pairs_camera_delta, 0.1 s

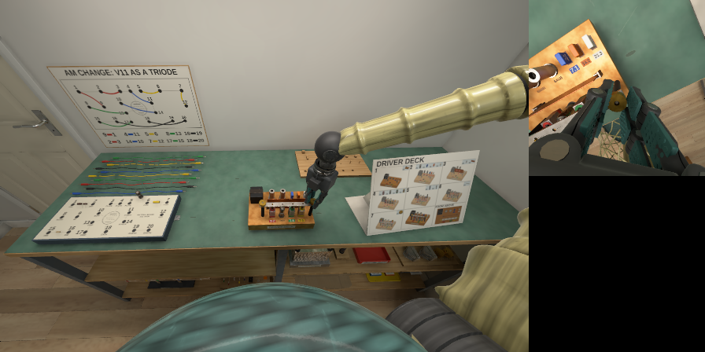R 182 85 671, 0 71 70, 72 49 -49, 21. Base. Camera 679, 0 -71 -71

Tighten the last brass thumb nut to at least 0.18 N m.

position x=+0 y=-1 z=-1 rotation rx=+0.0 ry=+18.7 rz=+18.0 grip=-21 | base forward=+0 left=+0 turn_left=+0.0
